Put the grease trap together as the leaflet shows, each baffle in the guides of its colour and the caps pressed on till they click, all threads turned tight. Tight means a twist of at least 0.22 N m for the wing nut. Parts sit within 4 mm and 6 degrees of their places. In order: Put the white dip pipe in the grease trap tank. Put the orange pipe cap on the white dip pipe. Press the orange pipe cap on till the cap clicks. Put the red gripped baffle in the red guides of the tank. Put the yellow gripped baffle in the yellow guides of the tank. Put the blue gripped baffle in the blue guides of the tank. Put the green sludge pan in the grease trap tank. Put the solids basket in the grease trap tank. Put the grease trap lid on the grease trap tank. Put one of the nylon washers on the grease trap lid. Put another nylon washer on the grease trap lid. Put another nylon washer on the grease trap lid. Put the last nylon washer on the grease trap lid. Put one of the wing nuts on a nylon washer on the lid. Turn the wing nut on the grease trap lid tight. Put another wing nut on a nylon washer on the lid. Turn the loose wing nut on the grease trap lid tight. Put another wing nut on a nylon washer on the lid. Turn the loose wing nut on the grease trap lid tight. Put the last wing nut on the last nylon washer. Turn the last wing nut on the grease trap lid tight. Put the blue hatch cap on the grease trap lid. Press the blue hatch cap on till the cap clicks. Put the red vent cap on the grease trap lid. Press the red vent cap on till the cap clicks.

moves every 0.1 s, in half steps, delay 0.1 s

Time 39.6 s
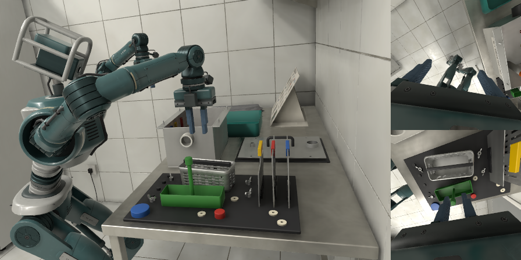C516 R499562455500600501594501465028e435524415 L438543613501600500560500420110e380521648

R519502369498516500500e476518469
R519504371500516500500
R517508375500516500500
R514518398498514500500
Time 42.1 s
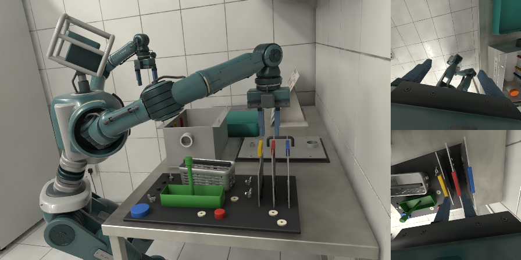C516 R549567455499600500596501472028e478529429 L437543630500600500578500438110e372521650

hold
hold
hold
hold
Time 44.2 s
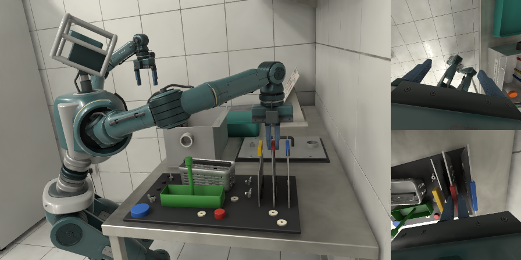C516 R551579457499600500596501473010e482535428 L436543631500600500579500439110e371521650

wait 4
R498500498
hold
hold
hold
R500478498
R500452498
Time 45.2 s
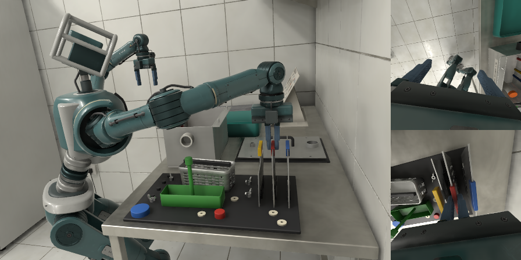C516 R550579457499600500596501474010e482535428 L436543631500600500579500439110e371521650

R500416502
R498392504
R497382506
R495386511e501446542
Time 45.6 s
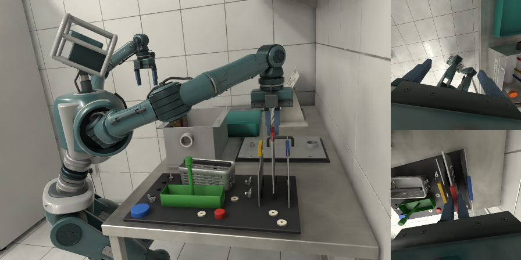C516 R550565457499600500596501474010e483530431 L436543631500600500579500439110e371521650

R490392521
R484396536
R477410557500492498500e492442549
R468428572500482498500e481440545
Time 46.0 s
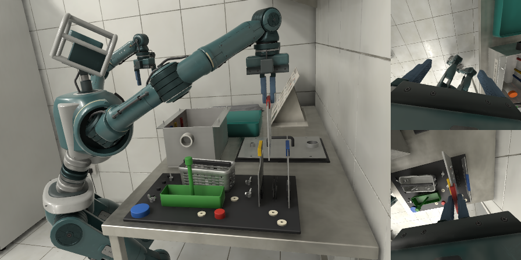C516 R548540462499600500597501474010e483516444 L436543631500600500579500439110e371521650

R462448585500472500500e482454536
R457464594500466500500e489468529
R458482600500462500500e495478523
R456490600500462500500e497484523
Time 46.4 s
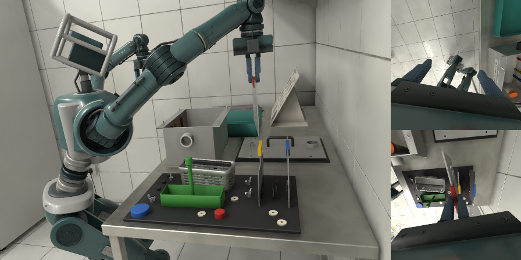C516 R541531478499600500600501491010e481509449 L436543631500600500579500439110e371521650

R456496600500462500500e501486528
R456496602500464500500e502488536
R456496602500464500500e503488542
R456496602500462500500e504488548
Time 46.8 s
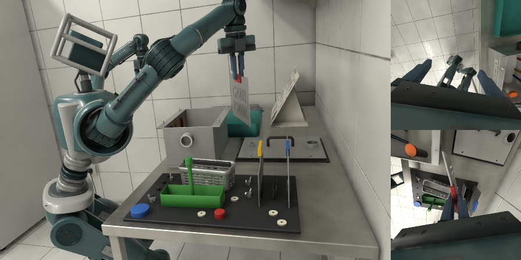C516 R532530502499600500598501522010e481506457 L436543631500600500579500439110e371521650

R456498600500462500500e502488552
R456498600500462500500e501488556
R456496600500464500500e499490563
R456496600500464500500e498492567
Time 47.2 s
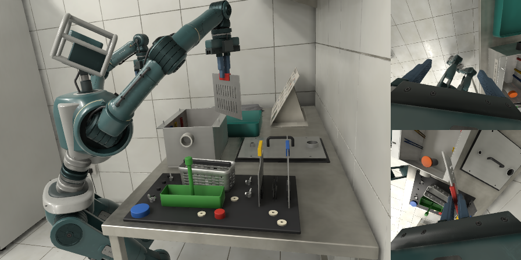C516 R524530520499600500589501545010e482504465 L436543631500600500579500439110e371521650

R456496600500464500500e497494573
R456496600500462500500e493496577
R456498600500462500500e489498580
R457500596500464500500e487502580
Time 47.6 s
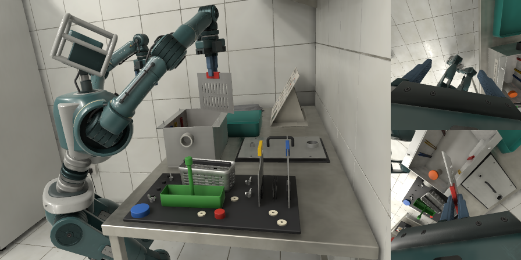C516 R515530541499600500574501567010e481503480 L436543631500600500579500439110e371521650

R465502579500474500500e486506568
R475502557500482500500e488506550
R487502530e493504525
Re495500509
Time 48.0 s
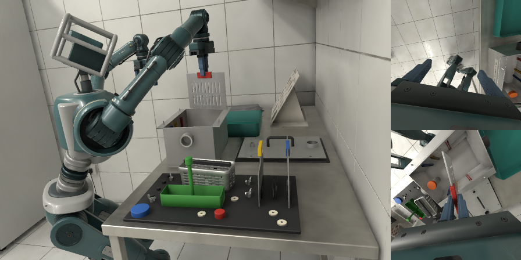C516 R507531559499600500558501581010e479503496 L436543631500600500579500439110e371520650

hold
hold
hold
hold
B499500505
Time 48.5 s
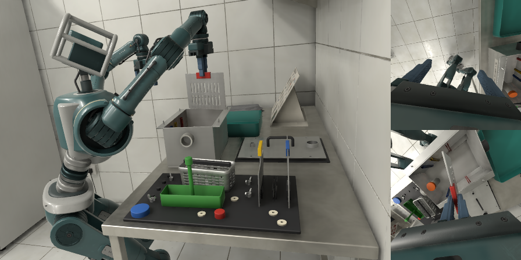C516 R507531560499600500559501581010e478503496 L436543631500600500579500439110e371521650

B498501519
B497502536
B496502546
B496502541
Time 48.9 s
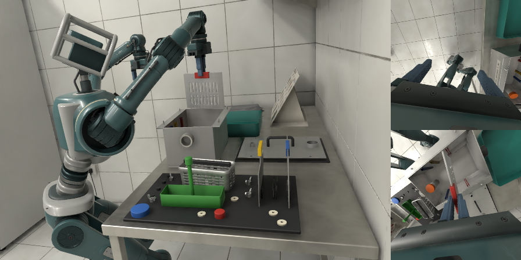C516 R503531567499600500553501585010e479503503 L428543634500600500583500444110e358521648

B498501525
hold
hold
hold
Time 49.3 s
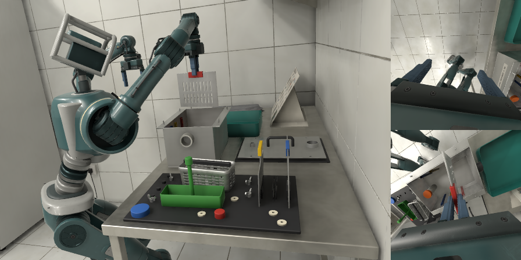C516 R499531575499600500548501588010e480503507 L420543636501600500586500450110e352521646

hold
hold
hold
hold
hold
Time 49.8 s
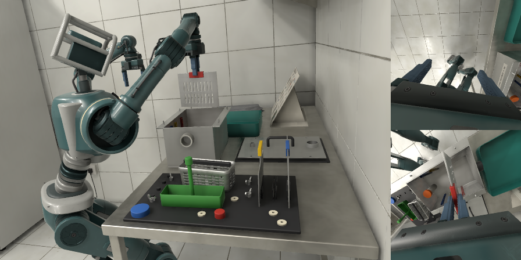C516 R499531574499600500548501588010e480503507 L420543636500600500586500450110e353521646

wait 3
R500508500
R498518500
R500526500
R500526500
R500524498
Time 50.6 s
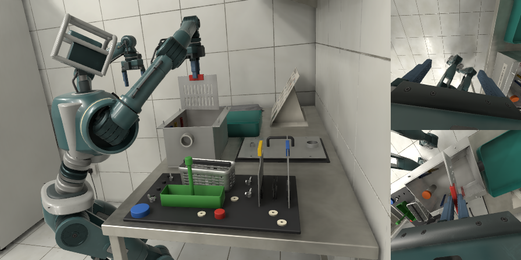C516 R499536575499600500548501588010e482505505 L420543636500600500586500450110e353521646

R500522498500498500500
R500514500500486500500
R500506500500474500500
R498500500500468500500
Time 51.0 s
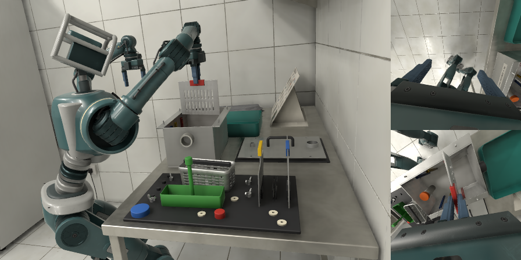C516 R500540575499600500542500591010e484506504 L420543636500600500586500450110e353521646

R498500498500468500500
R498500500500480500500
R500500500
R500500500
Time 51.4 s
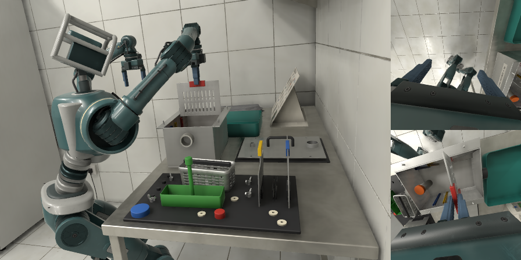C516 R499541574499600500525501597010e485507504 L420543636500600500586500450110e353521646

R500504500
R498510500
R498514498
R500518498
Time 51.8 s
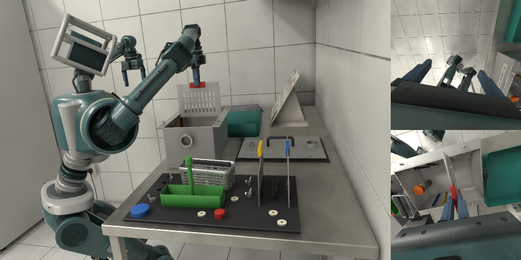C516 R499543575499600500525500597010e485508503 L420543636500600500586500450110e353521646

R500518500
R500512500
hold
hold
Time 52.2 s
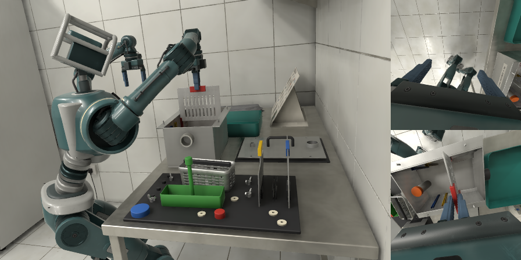C516 R499547574499600500525501597010e487509502 L420543636500600500586500450110e353521646

hold
R498530500e507504491
R498566500e516516486
R500586498e522526485
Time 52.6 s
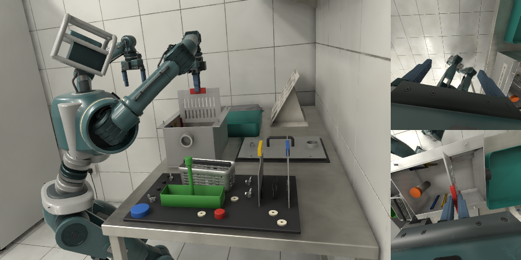C516 R499553574499600500525500597010e488510501 L420543636500600500586500450110e352521646

R502582498e523528489
R500582500e519526494
R498580500
R498564500
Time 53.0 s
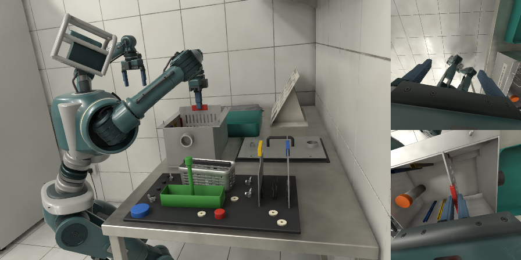C516 R499569574499600500525500597010e492515499 L420543636500600500586500450110e353521646

R500546500
R500526498
R500516498500500500510
R500504500500500500508
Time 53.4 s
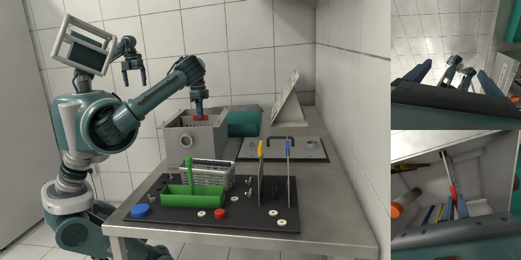C516 R499579574499600500525500597010e494519499 L420543636500600500586500450110e353521646

hold
hold
hold
hold
R500476500
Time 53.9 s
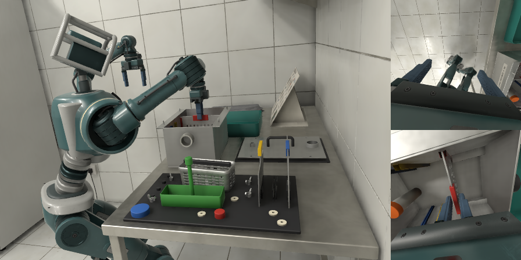C516 R499579574499600500526500597018e495519499 L420543636500600500586500450110e353521646

R502446498500502500510
R506416483500516500500
R514406464500534500500e482456468
R530434430500544500500e490464437
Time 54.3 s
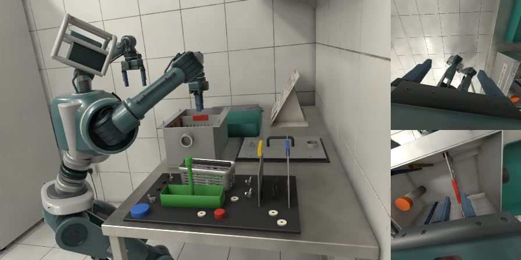C516 R500567572499600500533500595028e493516498 L420543636500600500586500450110e353521646

R543472402500548500500
R549500385500548500500
R548504383500548500500
R546506384498546500500e498508398
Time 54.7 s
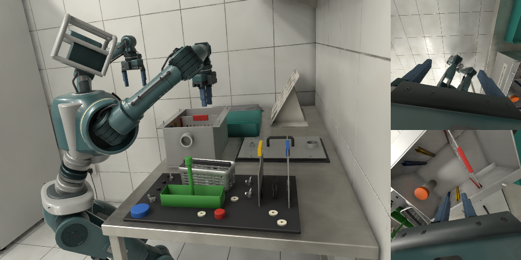C516 R509561552499600500563500578028e493512481 L420543636500600500586500450110e353521646

R549508385498546500500e493510404
R549508385498548500500e489516407
R549506385500548500500e485524411
R549506385500548500500e482526418
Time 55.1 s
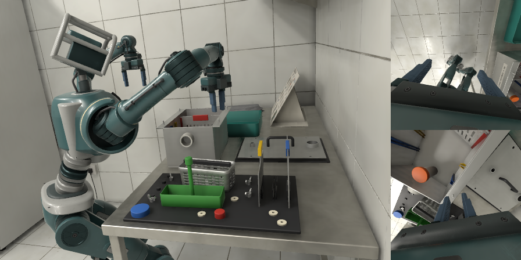C516 R519563528499600500585501552028e492514460 L420543636500600500586500450110e352521646

R549506385500548500500
R549506385498546500500
R549506385498546500500
R549508385498548500500
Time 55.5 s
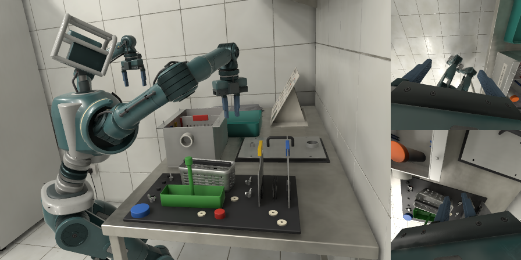C516 R529564503499600500598501520028e488521444 L420543636500600500586500450110e353521646

R549508385498548500500e478526452
R549506385498548500500
R547504390500544498500
R539506409500538498500
